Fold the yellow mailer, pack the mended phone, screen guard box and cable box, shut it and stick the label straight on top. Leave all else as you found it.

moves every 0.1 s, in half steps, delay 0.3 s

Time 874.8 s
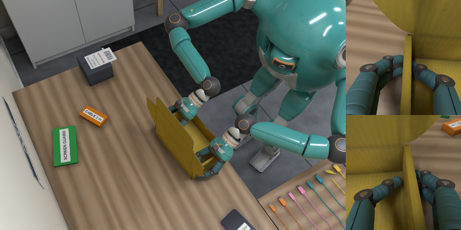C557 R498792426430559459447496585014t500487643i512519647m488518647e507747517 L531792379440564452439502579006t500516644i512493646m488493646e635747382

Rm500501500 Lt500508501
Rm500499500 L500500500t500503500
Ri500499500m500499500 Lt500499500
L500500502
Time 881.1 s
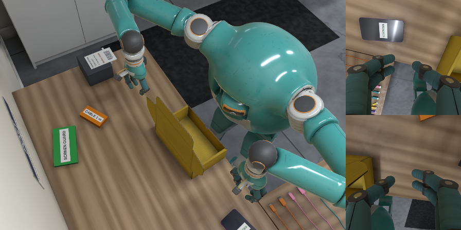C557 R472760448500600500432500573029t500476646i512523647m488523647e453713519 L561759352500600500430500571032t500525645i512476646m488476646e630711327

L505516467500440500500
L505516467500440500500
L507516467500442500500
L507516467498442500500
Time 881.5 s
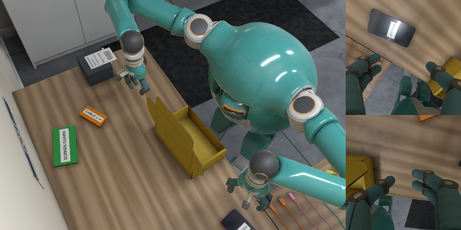C557 R472760448500600500432500573029t500476646i512523647m488523647e453713519 L561762346500600500411500547081t500550646i512452647m488452647e633712329

L505516467498442500500
L505516467500442500500
L505518467500440500500
L505518467500440500500
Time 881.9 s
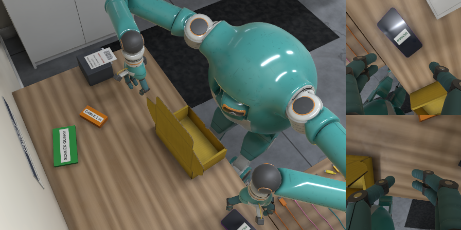C557 R472760448500600500432500573029t500476646i512523647m488523647e453713519 L563766338500600500400500497093t500555645i512446646m488446647e636712330

L505524469500444500500
L504546475500456500500
L503568483500470500500
L501566492500486500500e497510496
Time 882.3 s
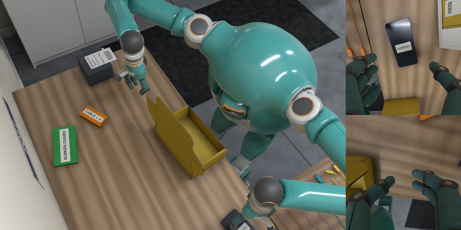C557 R472760448500600500432500573029t500476646i512523647m488523647e453713519 L564769331500600500411500454093t500556645i512445646m488446647e638712330

L500548498
L500524502498500500500
L500508502
hold
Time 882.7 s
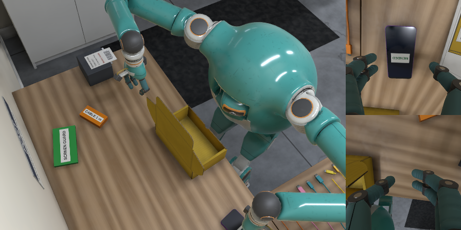C557 R472760448500600500432500573029t500476646i512523647m488523647e453713519 L565782326500600501425500434093t500556645i512445646m488446647e638715330

hold
L500512512
L499526522500498500500
L498538516
L501542506
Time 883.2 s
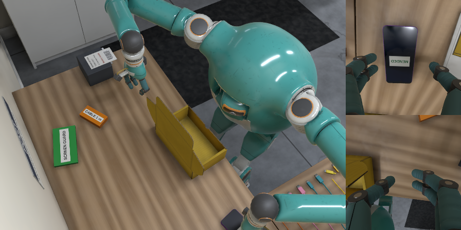C557 R472760448500600500432500573029t500476646i512523647m488523647e453713519 L565785327500600500425500433093t500556645i512445646m488446647e638715330

L500536502
L500528500
L500516500
hold
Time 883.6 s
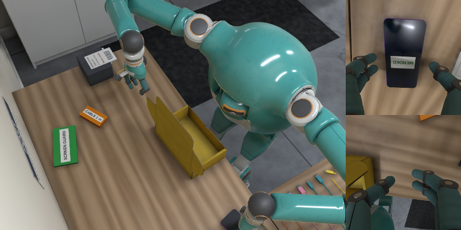C557 R472760448500600500432500573029t500476646i512523647m488523647e453713519 L565792330500600500426500433093t500556645i512445646m488446647e637718329

hold
L500502500t500493500i500505500m500505500
L500500500t500492500i500506500m500506500
hold
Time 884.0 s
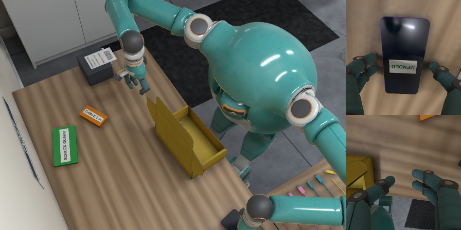C557 R472760448500600500432500573029t500476646i512523647m488523647e453713519 L565795330500600500426500433093t500556645i512445646m488445646e636719328

L502500500t500498500i500506500m500506500
Li500506500m500506500
L500500500i500506500m500506500
Lt500498500i500506501m500506501
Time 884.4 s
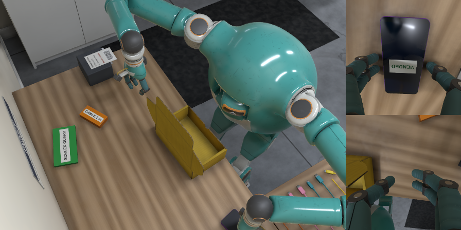C557 R472760448500600500432500573029t500476646i512523647m488523647e453713519 L565795330500600500426500433083t500549645i512450646m488449646e636719328

Lt500497500i500506501m500506501
Lt500496500i500506500m500506500
Lt500496500i500505500m500505500
Lt500496500i500499500m500505500
